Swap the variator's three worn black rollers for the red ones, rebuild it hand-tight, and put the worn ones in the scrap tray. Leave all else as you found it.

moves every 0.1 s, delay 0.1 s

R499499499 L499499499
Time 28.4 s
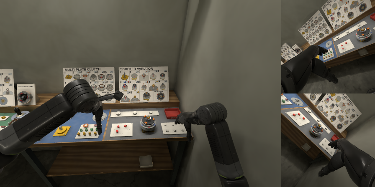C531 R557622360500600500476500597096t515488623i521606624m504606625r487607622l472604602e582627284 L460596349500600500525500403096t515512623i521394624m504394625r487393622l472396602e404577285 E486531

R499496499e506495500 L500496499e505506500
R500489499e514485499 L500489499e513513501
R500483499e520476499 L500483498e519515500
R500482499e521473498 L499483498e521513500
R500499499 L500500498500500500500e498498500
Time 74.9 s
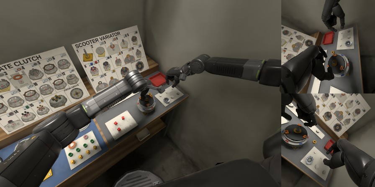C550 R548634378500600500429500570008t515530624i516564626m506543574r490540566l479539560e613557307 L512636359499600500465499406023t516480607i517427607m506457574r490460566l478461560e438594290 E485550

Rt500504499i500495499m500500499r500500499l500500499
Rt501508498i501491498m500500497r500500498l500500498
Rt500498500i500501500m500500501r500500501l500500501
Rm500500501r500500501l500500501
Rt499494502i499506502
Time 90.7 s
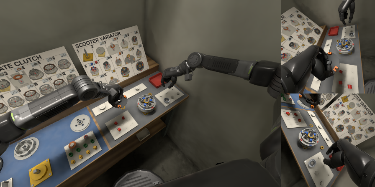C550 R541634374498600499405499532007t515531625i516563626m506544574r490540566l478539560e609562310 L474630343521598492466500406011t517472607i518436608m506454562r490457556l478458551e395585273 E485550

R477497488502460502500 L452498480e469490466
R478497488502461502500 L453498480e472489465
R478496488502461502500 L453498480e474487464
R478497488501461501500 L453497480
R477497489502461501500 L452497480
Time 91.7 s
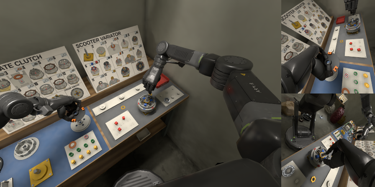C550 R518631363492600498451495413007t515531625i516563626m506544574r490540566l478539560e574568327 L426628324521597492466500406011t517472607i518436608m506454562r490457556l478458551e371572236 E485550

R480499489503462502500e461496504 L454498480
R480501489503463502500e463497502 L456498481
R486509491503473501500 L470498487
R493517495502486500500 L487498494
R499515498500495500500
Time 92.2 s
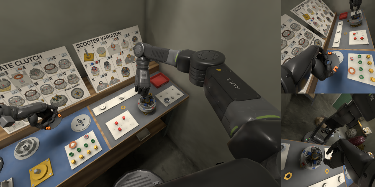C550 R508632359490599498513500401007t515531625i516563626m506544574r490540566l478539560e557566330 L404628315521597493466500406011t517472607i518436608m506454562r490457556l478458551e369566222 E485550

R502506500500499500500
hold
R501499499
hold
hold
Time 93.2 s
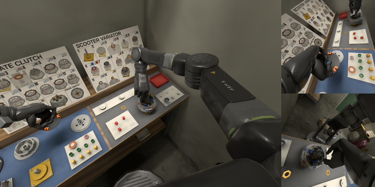C550 R507636358490599498517500401007t515531625i516563626m506544574r490540566l478539560e554568329 L404628315521597492466500406011t517472607i518436608m506454562r490457556l478458551e368566222 E485550

L501498500
hold
R501503499
R501514499
R501521499
R501518499
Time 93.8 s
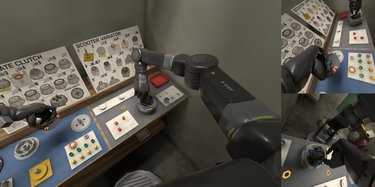C550 R507639358490599498517500401007t515531625i516563626m506544574r490540566l478539560e553569329 L404628315521597492466500406011t517472607i518436608m506454562r490457556l478458551e368566222 E485550

R501512499
R501509499
R501509499
R501509499
R501507500
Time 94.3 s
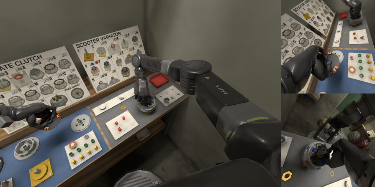C550 R507646358490599498517500401006t516532625i516563626m506544574r490540566l478539560e550574328 L404628315521597492466500406011t517472607i518436608m506454562r490457556l478458551e368566222 E485550

R501504500
Rt499504500i500494500
hold
Rt500504500i501493499
Ri501495498
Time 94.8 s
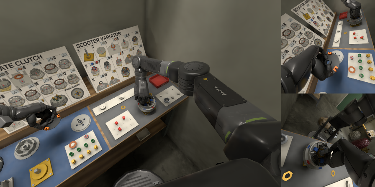C550 R507648359490599499517500401002t515535624i515561626m506544574r490540566l478539560e549575328 L404628315521597492466500406011t517472607i518436608m506454562r490457556l478458551e368566223 E485550

Rt501507498i502491497m500500498r500500498l501500498
Rt501509497i502490497m500500497r500500497
R501499499t501511496i502488496l501500497
R502495499t501512496i502487496m500500497r500500497
R502491500t501510497m500500497r500500497l501500497
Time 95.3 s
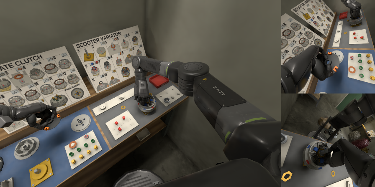C550 R507648358490599498517500401000t515537624i516558626m506544572r490540563l479539558e549575328 L404628315521597492466500406011t517472607i518436608m506454562r490457556l478458551e368566222 E485550

R501488500
R501485499m500500497r500500497l500500498
R501479499500501500500m500500497l500500498e507487503
R502473500500503500500e510483504
R504466504499507500500i501488496m500500497r500501497l500501498e511482503
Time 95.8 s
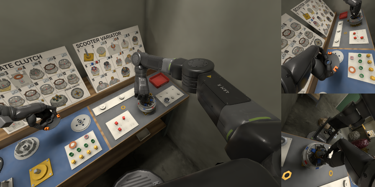C550 R507642358490600499517500401000t515536624i517558626m506544567r490540560l479539554e552571329 L404628315521597492466500406011t517472607i518436608m506454562r490457556l478458551e368566222 E485550

R508469509499515500500e513487503
R512481516499526499500e515494501
R515494521498535499500t502512496m500501498r499501499l500501499e515501500
R517499523498538499500e518504499
R516499524499538500500e521504498
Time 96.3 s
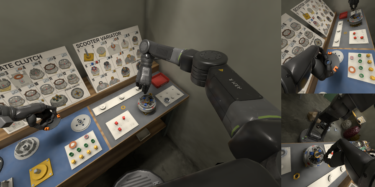C550 R511631364491600500483499402001t515535624i516559626m506544564r490541557l479540552e560566330 L404628315521597492466500406011t517472607i518436608m506454562r490457556l478458551e368566222 E485550

R516500523499537500500m500500499r500502499l500501499e524502497
R516499523499538500500
R516499522499538500500
R516499523500538501500
R516500524500538501500
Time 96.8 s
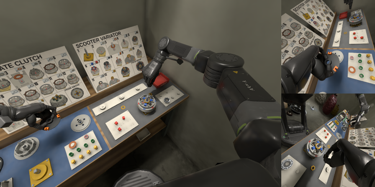C550 R519630377493600503425497434002t515535624i516559626m506545563r490543556l478542551e572567328 L404628315521597492466500406011t517472607i518436608m506454562r490457556l478458551e368566222 E485550

R517499524500538501500e530497492
R516499523500538501500e529495491
R516499523501539501500e528495492
R515500523501538502500e524496492
R516499523501537502500e520494493
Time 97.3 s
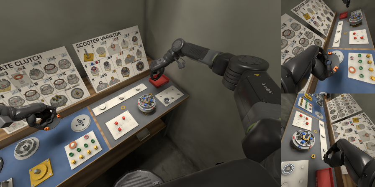C550 R527631390495600506400496497002t515535624i516559626m506545563r490543556l478542551e587566324 L404628315521597492466500406011t517472607i518436608m506454562r490457556l478458551e368566222 E485550

R516499523501537502500e516491494 L501498499
R515499523501538502500e511487497
R515500522501538502500
R514499522501537502500
R512499519501532502500
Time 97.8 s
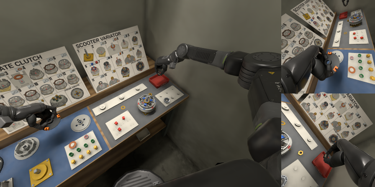C550 R534631402497600509420492560002t515535624i516559626m506545563r490543556l478542551e594561322 L404628315521597492466500406011t517472607i518436608m506454562r490457556l478458551e368566222 E485550

R511499517502529502500
R511499516502528502500
R511499517501529502500e488495505
R512501518501529503500e489508505
R512513519502529503500e485518505
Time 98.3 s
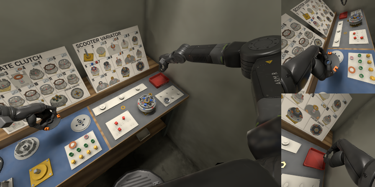C550 R540631412499599512462489592002t515535624i516559626m506545563r490543556l478542551e589552324 L404628315521597492466500406011t517472607i518436608m506454562r490457556l478458551e368566222 E485550

R511525518502527503500e477522507
R508538511501519502500
R504541505501510500500
R502530500
R501512499
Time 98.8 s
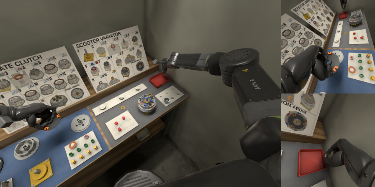C550 R545645419500599514499486599002t515535624i516559626m506545563r490543556l478542551e580564327 L404628315521597492466500406011t517472607i518436608m506454562r490457556l478458551e368566222 E485550

hold
hold
hold
R500511499
R499522499
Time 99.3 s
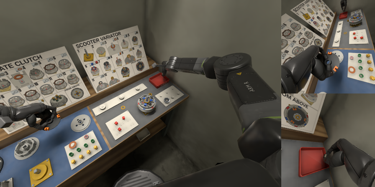C550 R545648419500599514499486599002t515535624i516559626m506545563r490543556l478542551e578567327 L404628315521597492466500406011t517472607i518436608m506454562r490457556l478458551e368566222 E485550

R499526499
R500520500
R500516499
R501512499
R501506499
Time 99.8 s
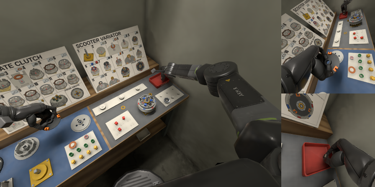C550 R544659419500599514499486599002t515535624i516559626m506545563r490543556l478542551e573575326 L404628315521597492466500406011t517472607i518436608m506454562r490457556l478458551e368566222 E485550

Rt502510497i501491497
Rt501503499i501497499
Rt500499500i500501500
Rt500498500i500501500
Rt500498500i500501500
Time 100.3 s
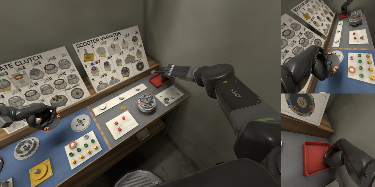C550 R544661419500599514499486599003t515534625i516560626m506545563r490543556l478542551e572576326 L404628315521597492466500406011t517472607i518436608m506454562r490457556l478458551e368566222 E485550

Rt500498500i500502500
Rt500495500i499506499m500500502r500499501l500499501
Rt500496500i499505499r500499502
Ri499503500m500499507r500498506l501498505
Rm500499504r500499504l501499503
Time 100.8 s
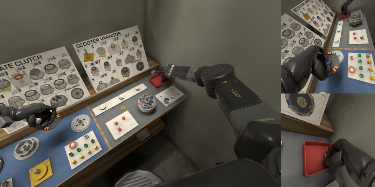C550 R544661419500599514499486599010t515529625i515565625m506545564r490542557l478541551e572576326 L404628315521597492466500406011t517472607i518436608m506454562r490457556l478458551e368566222 E485550

R500498499i500499500m500499507r500497504l501499506
R500494499m500500505r500499505
R501488499m500500505l500499504
R501479500l500500502e509483502
R499472497r500500502e512477504
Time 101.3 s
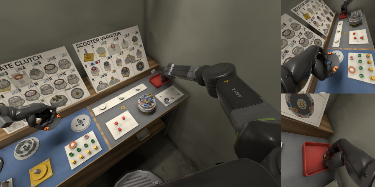C550 R544659419500599514499486599011t515528625i515565626m507543573r490540564l479539558e573575326 L404628315521597492466500406011t517472607i518436608m506454562r490457556l478458551e368566222 E485550

R489466486497500500500m500500501r500500501
R478463473494499500500
R471462466493498500500
R470463463493496500500
R468468462493490500500e509473499
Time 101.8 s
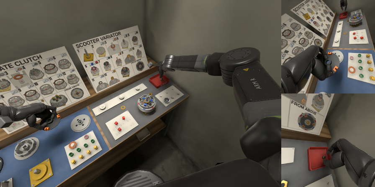C550 R537643410500600509498491600011t515528625i515565626m507543574r490540566l478539559e582561327 L404628315521597492466500406011t517472607i518436608m506454562r490457556l478458551e368566222 E485550

R466474460494482500500
R466483459496472499500
R467490460497465499500
R469495461498462500500e506491498
R470497463499461501500e501492499 Le500499501
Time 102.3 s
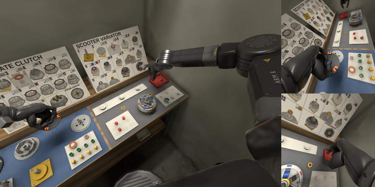C550 R520632391501600501463500593011t515528625i515565626m507543574r490540566l479539559e588551325 L404628315521597492466500406011t517472607i518436608m506454562r490457556l478458551e368566222 E485550

R471499464499460501500
R471500465500461500500
R470499465500461501500
R470500464500461501500
R471500465499461501500
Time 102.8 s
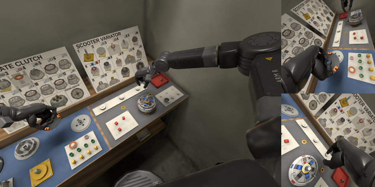C550 R505632373501600500412501548011t515528625i515565626m507543574r490540566l479539559e587551325 L404628315521597492466500406011t517472607i518436608m506454562r490457556l478458551e368566222 E485550

R471499464499460500500
R471499464499460501500e478519506
R471499464500461501500
R471499465500461501500
R472500465500462500500
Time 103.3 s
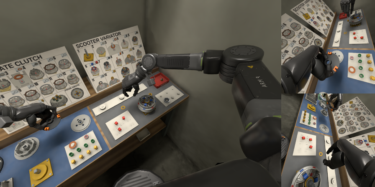C550 R489631355500600500402500481011t515528625i515565626m507543574r490540566l479539559e578561328 L404628315521597492466500406011t517472607i518436608m506454562r490457556l478458551e368566222 E485550

R471505464500462500500e457511505
R472512464500465500500e454512503
R475523467500472500500e459517499
R481532474500483500500e468521496
R487539480500491500500e476523494
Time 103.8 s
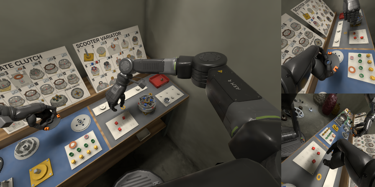C550 R475636337500600500431500427011t515528625i515565626m507543574r490540566l479539559e558568330 L404628315521597492466500406011t517472607i518436608m506454562r490457556l478458551e369566222 E485550

R491540484e482523493
R496526490
R499509496
hold
hold
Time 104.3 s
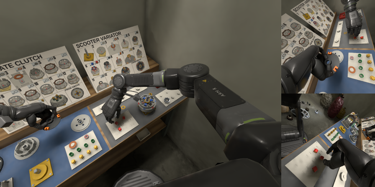C550 R470651330500600500438500422011t515528625i515565626m507543574r490540566l479539559e550576327 L404628315521597492466500406011t517472607i518436608m506454562r490457556l478458551e368566222 E485550

hold
R500507500500499500500
R500514500
R500516499
R501512499
R501510499
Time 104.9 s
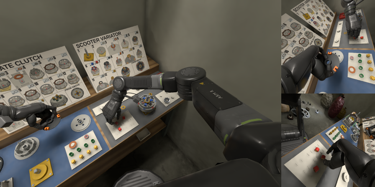C550 R470656331501600500438500421011t515528625i515565626m507543574r490540566l479539559e549579326 L404628315521597492466500406011t517472607i518436608m506454562r490457556l478458551e369566222 E485550

R501509499
R501505499
Rt500503500i500497500
Rt500505500i501494500
R501499499t500505500
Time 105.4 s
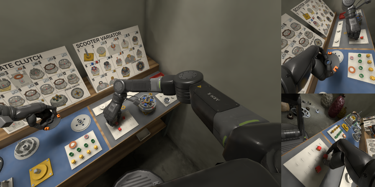C550 R470660330500600500438500421010t515529625i515565626m507543574r490540566l479539559e548582325 L404628315521597492466500406011t517472607i518436608m506454562r490457556l478458551e368566222 E485550

Rt500505500i501494500
Rt500505500i500494500
Rt500503499i500497499
Rt501507497i501493497m500500498r500500498l500500499
Rt501511496i502489496m500500497r500500497l501500497
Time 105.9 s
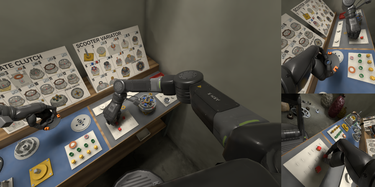C550 R470660330500600500438500421003t515533625i516559626m507543574r490540566l479539559e548582325 L404628315521597492466500406011t517472607i518436608m506454562r490457556l478458551e368566222 E485550

R501498500t501512496i502489496
R501492500i502489496m500500497r500500497
R501484499m500500497r500500497l500500498
R501474499m500500497l500500498e505484506 Lt502490495i502510496
R502466499m500500497r500500497l500500498e508480507
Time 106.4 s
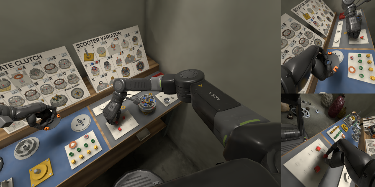C550 R470657331500600500438500421002t515534624i516558625m507544570r490540562l479540556e549580326 L404628315521597492466500406011t517472607i518436608m506454562r490457556l478458551e369566222 E485550

R503455501500498501500m500500497r500500497l501501498e510474508
R507449503500496501500e511473508
R519453513500489501500m500500497r500501498l500501498e511477506
R532465522499481502500e509483504
R541480529499475503500e506491502
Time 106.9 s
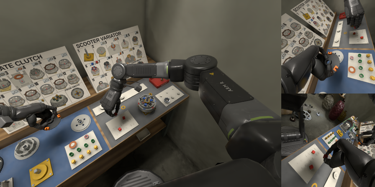C550 R473636333499600501444500417002t515534624i516558625m507544566r491540558l479541553e554568330 L404628315521597492466500406011t518471607i518435609m506454562r490457556l478458551e369566222 E485550

R547491533500471503500m500501498r499501499l500501498e502496501
R549498534500469503500e499499499
R549499534501469504500e496497501
R546501531501471503500r500501499e496497500
R542503528501474503500e495498500
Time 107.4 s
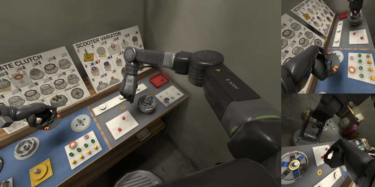C550 R495631349492600499490498401002t515534624i516558625m507545563r490541557l478542551e556565330 L404628315521597492466500406011t518471607i518435609m506454562r490457556l478458551e368566222 E485550

R529512519501482502500
R517520511501490501500
R507525503
R503523501
R501519499
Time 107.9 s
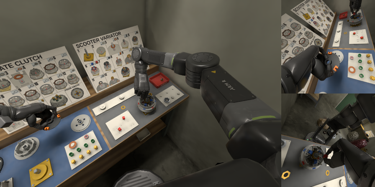C550 R507637358489599498517500401002t515534624i516558625m507545563r490542556l478542551e554568330 L404628315521597492466500406011t518471607i518435609m506454562r490457556l478458551e368566222 E485550

R501514499
R501508499
R501503499501499500500
hold
hold
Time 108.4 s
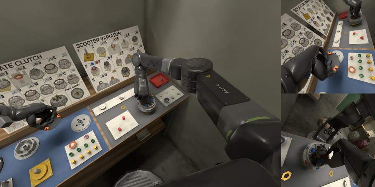C550 R507644358490599498517500402002t515534624i516558625m507545563r490542556l478542551e551572329 L404628315521597492466500406011t518471607i518435609m506454562r490457556l478458551e368566222 E485550

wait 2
R501499500
R501501500
R501503499
R501505499
R501506499
